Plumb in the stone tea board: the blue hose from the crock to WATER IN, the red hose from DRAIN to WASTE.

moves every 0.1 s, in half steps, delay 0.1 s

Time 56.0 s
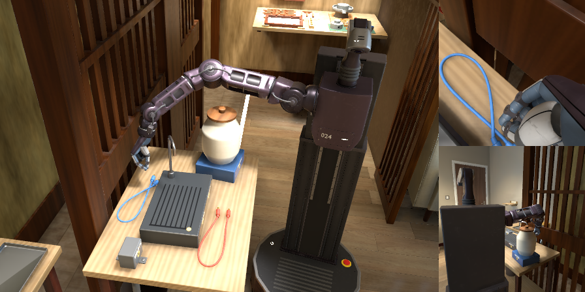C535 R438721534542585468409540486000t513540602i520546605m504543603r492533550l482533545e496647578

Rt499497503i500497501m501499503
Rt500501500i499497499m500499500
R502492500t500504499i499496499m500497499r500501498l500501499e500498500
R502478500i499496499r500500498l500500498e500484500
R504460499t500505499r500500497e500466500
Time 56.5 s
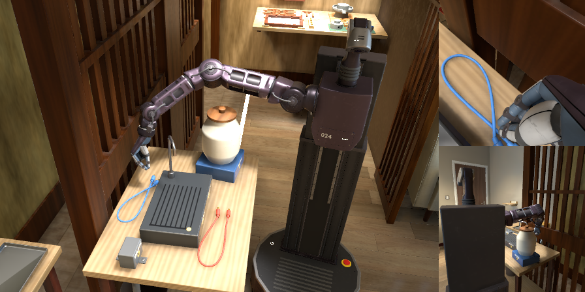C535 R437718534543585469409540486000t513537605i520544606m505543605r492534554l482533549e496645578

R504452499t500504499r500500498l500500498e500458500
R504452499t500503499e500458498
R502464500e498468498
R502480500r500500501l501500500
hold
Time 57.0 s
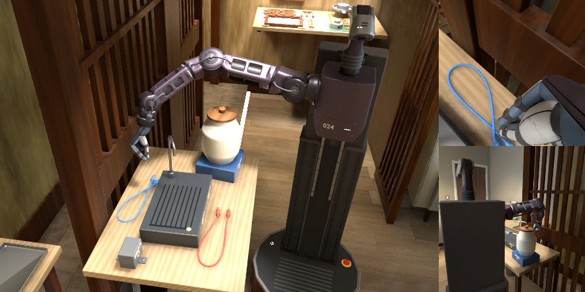C535 R438709534542585469409540486000t513537605i520544606m505543605r492534552l482533547e496636578

hold
Rl500500501
hold
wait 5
R504492499
R506478499502498502500
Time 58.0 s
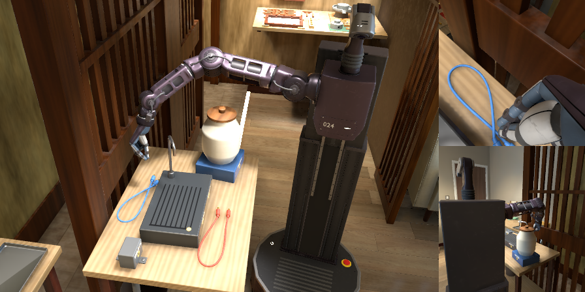C535 R437709534543585469409540486000t513537605i520544606m505543605r492534553l482533548e496635578

R508462500505496505500e507482513
R509446504508496509500e511476522
R509432512510498510500e517470531
R509424525513500514500e522466538
R510418539513504516500e529466549
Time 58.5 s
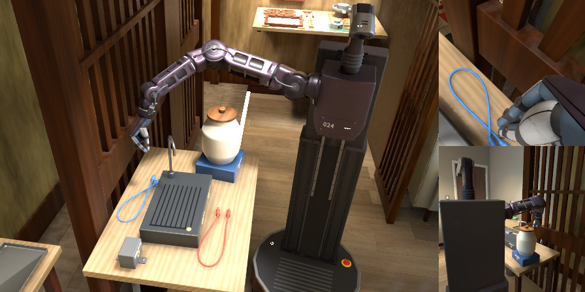C535 R439697536538589475408536487000t513537605i520544606m505543605r492534553l482533548e500627584

R509418553512508520500e537470560
R510422565513512522500e543478567
R509432574511516524500e545492570
R510440578509520525500e548504572
R510452578505522525500e547514570
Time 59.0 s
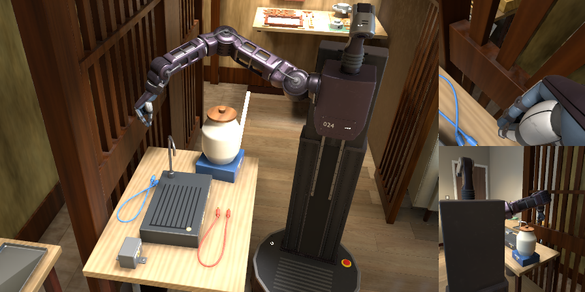C535 R440679551518597482402518499000t513537605i520544606m505543605r492534553l482533548e511623601

R513464571503522524500e544522562
R513474561502520520500e540530555
R512482549499516516500e531526540
R509488535499512513500e525522530
R506494521500508508500e514516518
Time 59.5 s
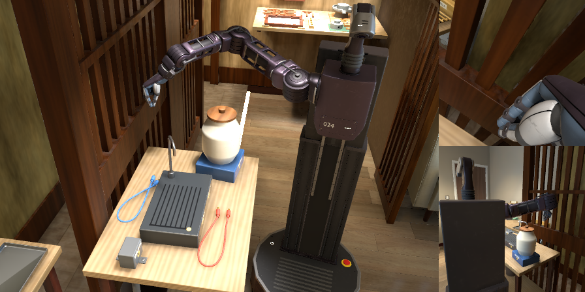C535 R442672568497598481401501516000t513537605i520544606m505543605r492534553l482533548e521628614

hold
hold
hold
hold
hold
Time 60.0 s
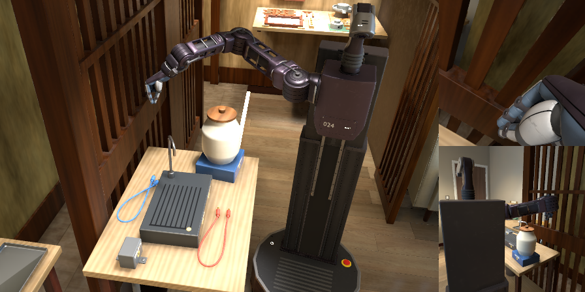C535 R442671570495598482402498519000t513537605i520544606m505543605r492534553l482533548e522629615

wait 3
B502501499
B507503497
B516506493
B525509489
B533512485
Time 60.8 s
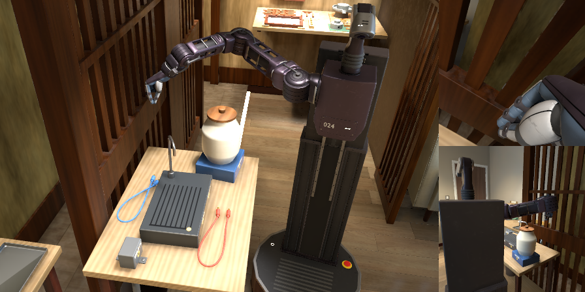C535 R443671568494598481402498520000t513537605i520544606m505543605r492534553l482533548e523629611

B540515482
B548517479
B554519476
B559521474
B563523472
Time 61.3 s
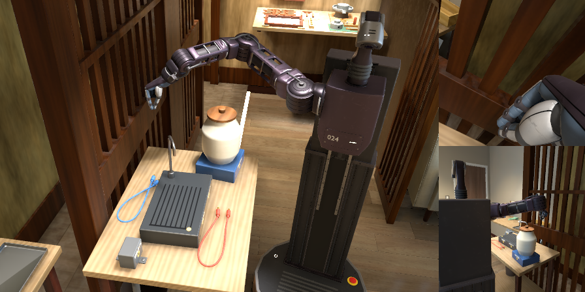C535 R444671555493598482404498527000t513537605i520544606m505543605r492534553l482533548e527629591

B567524470
B569524470
B570524469
B569524469
B568524469
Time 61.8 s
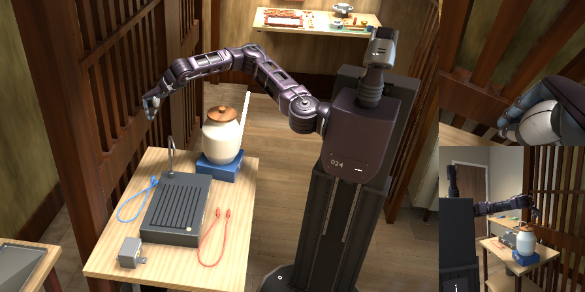C535 R444671536491598483407498537000t513537605i520544606m505543605r492534553l482533548e531629563

B567524470
B564523472
B559521475
B553519477
B547517479
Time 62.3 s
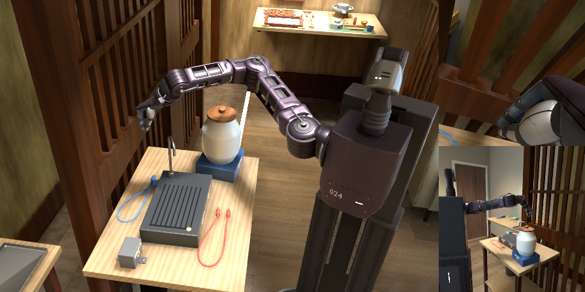C535 R442671518489598484411498546000t513537605i520544606m505543605r492534553l482533548e531629538

B540515482
B532512485
B524509489
B516506493
hold
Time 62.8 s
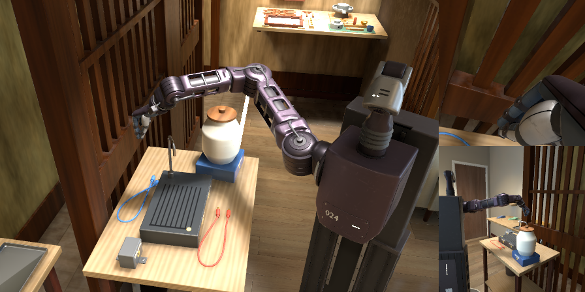C535 R440671509489598485414498551000t513537605i520544606m505543605r492534553l482533548e531629525

hold
hold
hold
hold
hold
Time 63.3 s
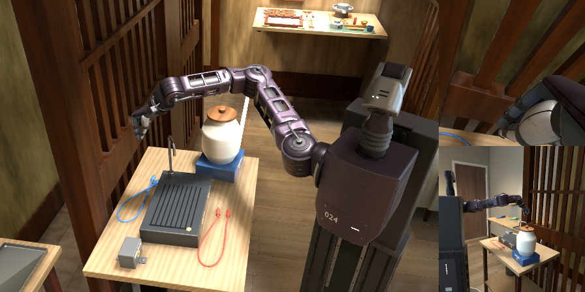C535 R441671510489598484414498551000t513537605i520544606m505543605r492534553l482533548e531629525

hold
hold
hold
hold
hold
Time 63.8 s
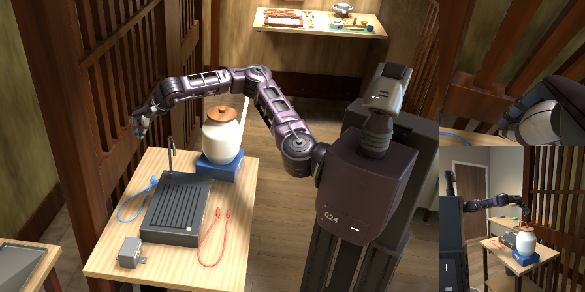C535 R440671509489598485414498551000t513537605i520544606m505543605r492534553l482533548e531629525

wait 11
R495520497502508500500
R491544496506516501500t500498500i500502500m500503500r500500501
R485572495510524500500t499490500i501510500m500510500r500500502l500500501
R481586498512528498500t499486500i501515501m500513500
R477596499512532498500i500511499m500511500l500500501e440528478
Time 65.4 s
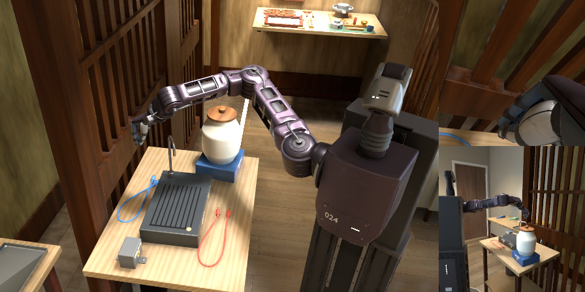C535 R438682509487599490421496561003t513532605i520548606m505548605r492534554l482533549e525630523

R476598501510532498500l500500501e437534474
R478600503510534498500e432538467
R479598506510532498500e431538461
R480598510507530496500
R481596514505528495500
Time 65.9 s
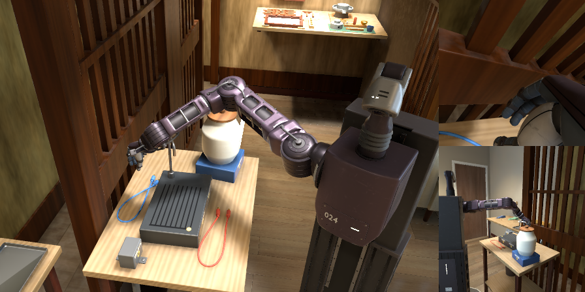C535 R432707511489599502441492580022t512523605i520557605m505556605r492534555l482533550e508639514

R484592520501526494500
R487582525496522493500
R494560530492514491500
R498538531491508494500
R500516520
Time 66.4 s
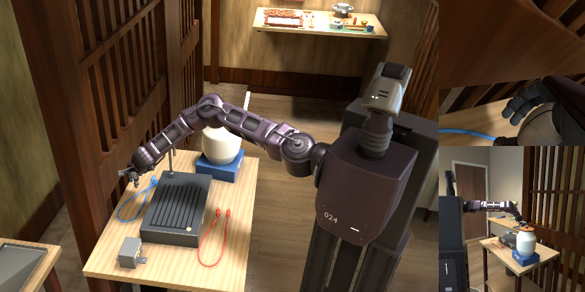C535 R429727518496600501456498590022t512523605i520557605m505556605r492534555l482533550e498646505

R501504506498500498500
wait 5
R502498500
hold
hold
hold
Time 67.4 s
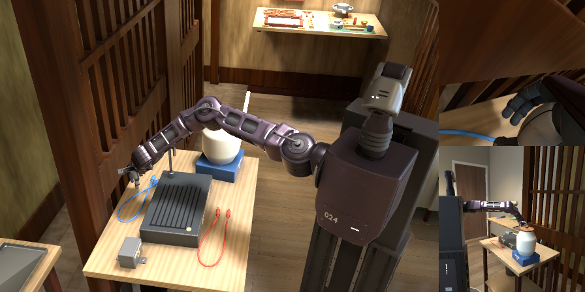C535 R429728520497600498456500590022t512523605i520557605m505556605r492534555l482533550e498647505

R497522496502500502500
R491548496505500503500
R491558494507500503500
R493550495
R499536496
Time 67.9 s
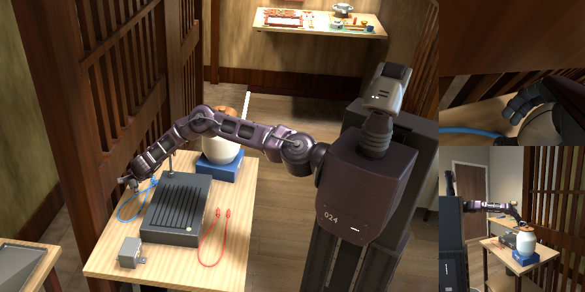C535 R427738519496600502456497590022t512523605i520557605m505556605r492534555l482533550e493652498

R502526500
R502514500
hold
hold
Rt501506500i500496500m500495500
hold
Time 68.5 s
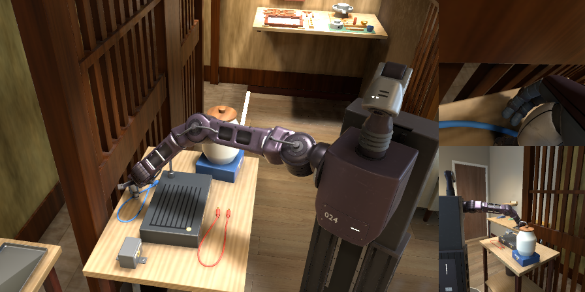C535 R427742520495600502456496590022t512522605i520557605m505556605r492534555l482533550e491655496

hold
Rt500506500i500496500m500495500
Rt500505500i500496500m500495500
Rt500505500i500496500m500495500
Rt500506499i500496500m500495500
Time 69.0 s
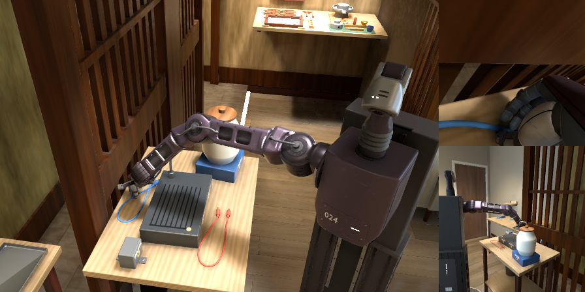C535 R427742519495600502456496590008t513530605i520550605m506549606r492534555l482533550e491655496

Rt500507499i500496500m500494499
Rt499508499i500496500m500493499
Ri500495500m500495499
Rt499504499i500495500m499498499
Ri500494499
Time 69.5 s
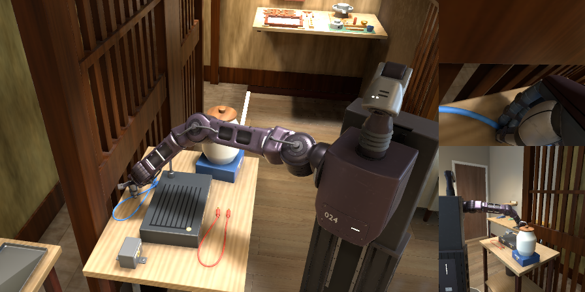C535 R427742520495600502456496590002t514531606i520546606m506547607r492534555l482533550e491655496

Rt499503498i499494498
Rt499509497i499497499m500496498
Rt500516495i498495498m500493497r500500499l501500499
Rt501523492i497493497m499490495r500500497l501500498
Rt501525490i497491496m499489494
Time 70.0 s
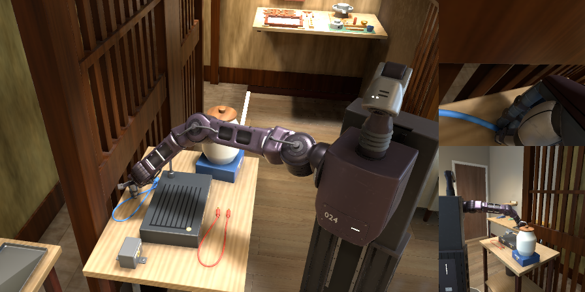C535 R427742519495600502456496590002t514530606i520543606m506546606r492534555l482533549e491655496

Rl500500498
R504496497r500500498l500500498
R503478495500494500500m499490495r500500498
R500456490500488500500r500500498l501500498
R501440484500482500500r500500498
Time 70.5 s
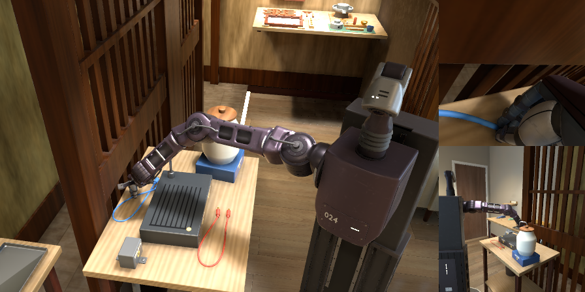C535 R427740519495600502454496589001t514531606i520544606m506545606r492534551l482533546e493652499

R501434473500482500500r500500498l500501498
R499428465500480500500r500500498
R497424458500478500500e528478535
R496422452500478500500r500501498l500501499e529484531
R496424452500480500500
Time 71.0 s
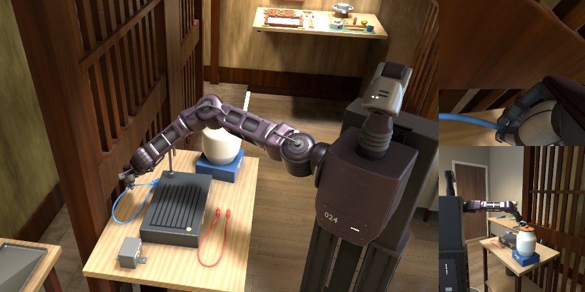C535 R426720510495600501438496579001t514532606i520544606m506545606r492534548l482534544e501645508

R496424452500480500500l500501499
R496428454500480500500r499501499
R498440462500482500500
R498454470500486500500
R501474484r500501500
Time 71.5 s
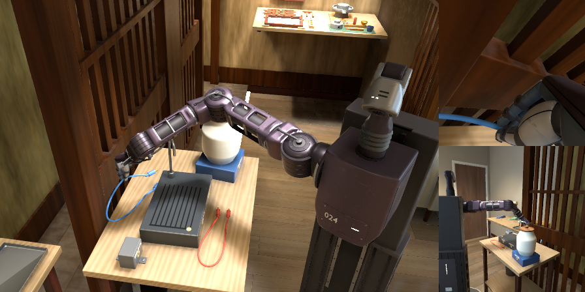C535 R425705501495600500427496569000t514532606i520544606m506545606r491535547l482535543e504642511

R500490492
hold
hold
R502498498
hold
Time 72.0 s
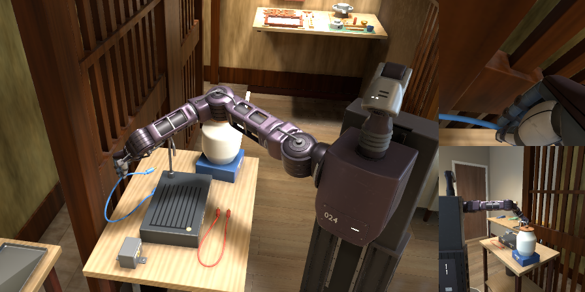C535 R425703500495600500426496567000t514532606i520544606m506545606r492536547l482535543e505641511

hold
hold
R511498475500498500500
R522496448
R532494428500496500500
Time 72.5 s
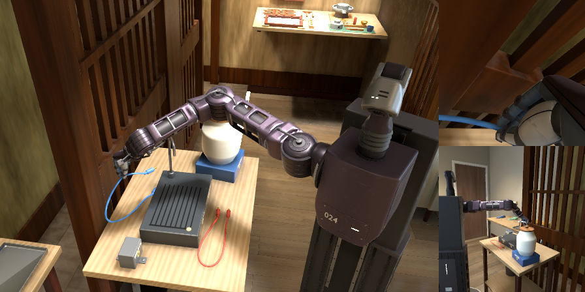C535 R426703497495600500426496567000t514532606i520544606m506545606r492536547l482535543e504641511

R536496419500494500500
R540500416500494500500
R544506419500496500500
R549510424500494498500e484492483
R552518428500494498500e484486483
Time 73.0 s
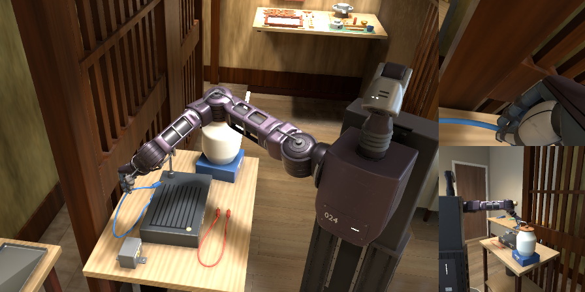C535 R436703475494600500423496563000t514532606i520544606m506545606r492536547l482535543e502641509

R556526437500494498500e484490483
R556532445500494500500e484492481
R558538455500494500500
R558544465500494498500
R554544476498494498500
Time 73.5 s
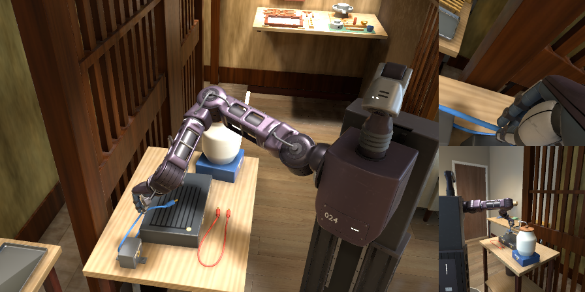C535 R449711464495600500420496559000t514532606i520544606m506545606r492536547l482535543e498640505

R552546485500494500500
R539546492500496500500
R527546494500496498500
R514542497500498498500
R505534497
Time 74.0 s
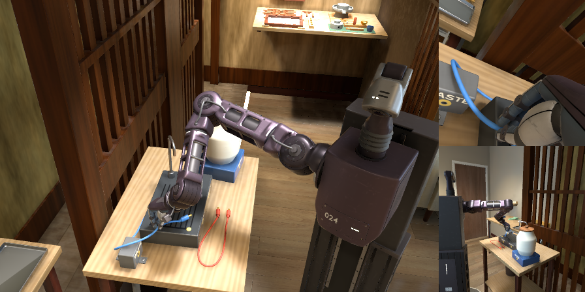C535 R459723461495600499417497556000t514532606i520544606m506545606r492536547l482535543e496644502

R502520500
hold
hold
hold
Rt501521492i498491497m499492496
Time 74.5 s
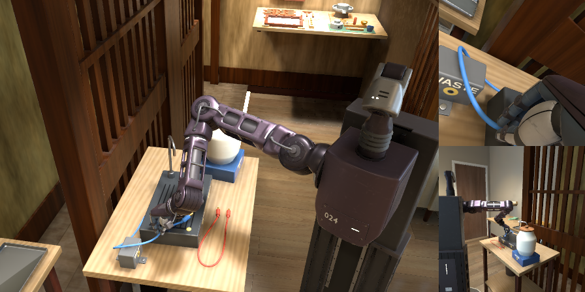C535 R459726461495600499417497556000t514532606i520544606m506545606r492536547l482535543e495645502

Rt500508496i499500499m499500498r500500502l501499503
Rt499494498i500510499m499509499r500498506l501497504
Rt498489499i500515500m500512500r500498507l500499504
Rt499488499i499513499m500512500
Rt499492500i499507499m500506500r500500504l500500501
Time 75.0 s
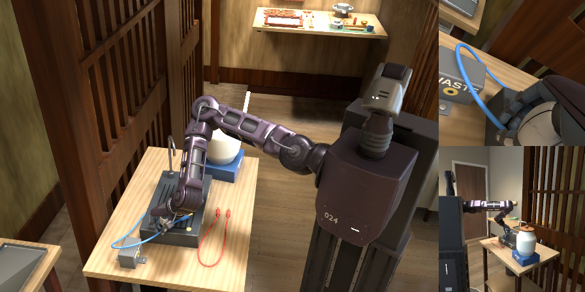C535 R459726461496600499417497556016t513526604i520555606m505554605r492534553l482533547e495645502

Rt500497500i500501500m500502500r500500502l500500501
Rl500500501
R502488498l500500501
R502466498l500500501
R504448501
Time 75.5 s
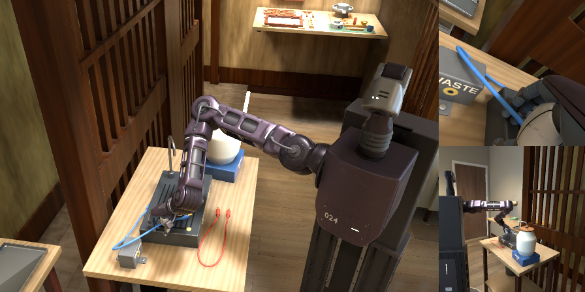C535 R459725461496600499417497556025t513521604i520558606m505558605r492534556l482533549e496643502

R509440506l500500501
R515442511
R515452515e521456514
R513468514
R508484507
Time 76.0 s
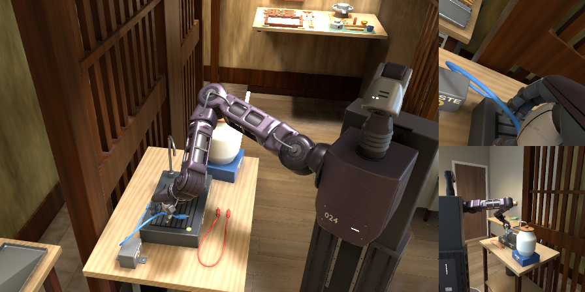C535 R461712463495600499417497556025t513521604i520558606m505558605r492534556l482533550e501634507

hold
hold
hold
hold
R495502503t500494500i499506499m500506500
R487504507t500486500i499516499m500514500
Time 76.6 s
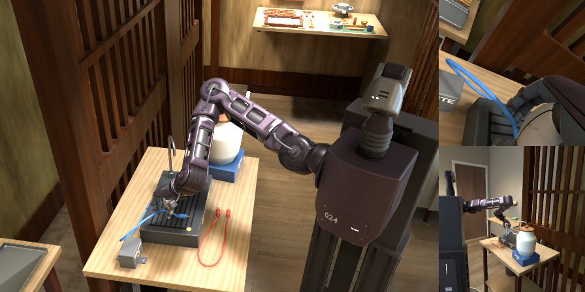C535 R462711464496600499417497556025t513521604i520558606m505558605r492534556l482533550e501633507

R484504510t500487500i499515499e499488496
R484504510i500509500e499486496
R484504512i500502500e499490496
R484502510500500502500
R484504512
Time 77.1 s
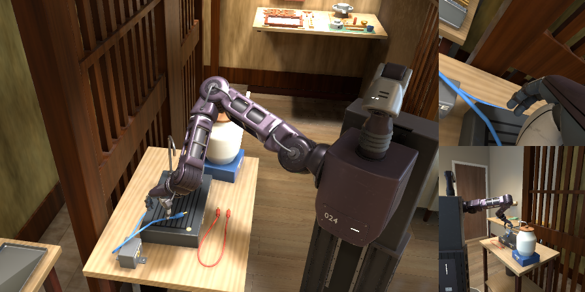C535 R458712467496600499417497556052t513507604i519572605m505572605r492534556l482533550e501631506

R486504509
R491502506
hold
hold
hold
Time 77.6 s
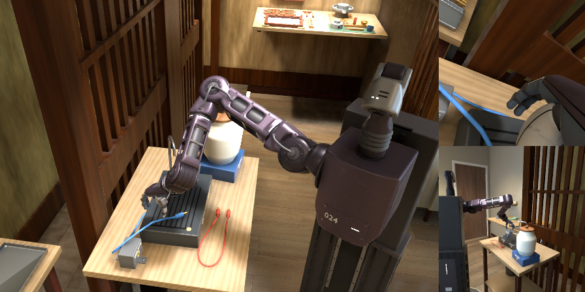C535 R455713469495600499417496556053t513507604i519572605m505572605r492534556l482533550e501631506

R506498501500510498500t500513500i500487500m500488500
R511498502499520496500
R513496505497528495500t500512500i500488500m500488500e494496493
R516496509496534493500t500503499i500499500m500499499e491490486
R519494510498538490500t501510498i500496499m500496498r500500498l501500499e491486486
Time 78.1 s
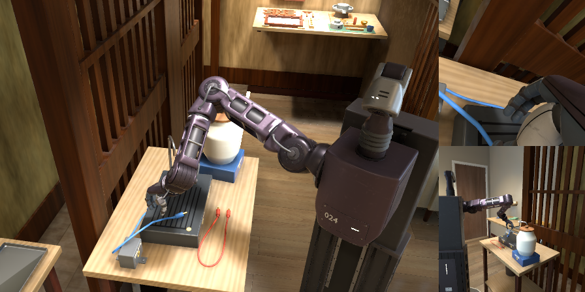C535 R458712470499600498431501572029t513519604i520560605m505560605r492534556l482533550e500630505

R518494508498540490500t500501500i500499500m500498500r500500499l501499500e491486486
R518494508496540493500t501508498i500495499m500494499r500500498l501500499e490486482
R518496508496540493500t499497501i500499501m500499501r500500501l500500501e492478483
R518496508496540493500t500505499i500498500m500498500r500500501e492478481
R517496511498540492500t499496501i500502501m500501501e492478479
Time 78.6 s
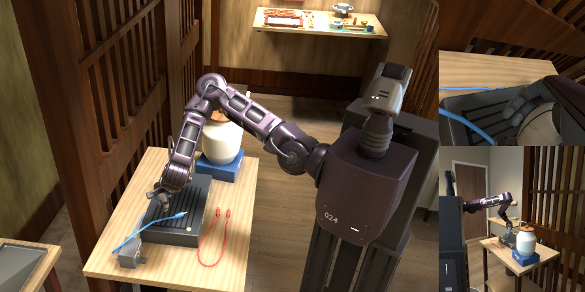C535 R462711473504600494457507590021t513524604i520557605m505556605r492534555l482533550e498626501

R516496509498540492500i500501500m500501501e491476477
R516496509496540493500t500496501e493474477
R516496509497540495500m500501500e495472477
R516496509497540495500e494472473
R516496507497540495500e494472471
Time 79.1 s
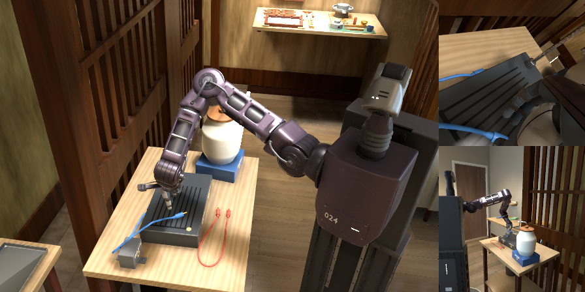C535 R466710475507599490491511599024t513521604i520558605m505557605r492534555l482533550e496619495

R516496507497540495500e493472469
R516496507499540494500e493474469
R514496507499540496500e494478471
R511496506499540496500e496488482
R511498506497540496500
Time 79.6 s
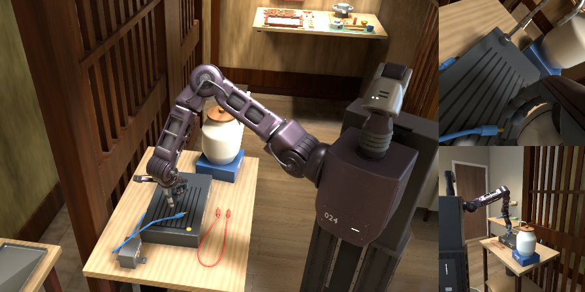C535 R469710477506599485530512595024t513521604i520558605m505558605r492534555l482533550e495613488

R513498505497540496500
R513498505500540498500
R511500504502540498500e496496491
R508500500500540500500e495494485
R506500501500540502500
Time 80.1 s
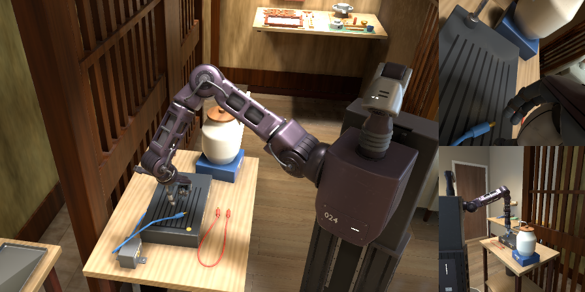C535 R471710478503599483559512580024t513521604i520558605m505558605r492534555l482533550e495613487

R504500499502540502500
R504502499504542501500
R502502498505540503500
R499502496505540503500
R499502494505540503500
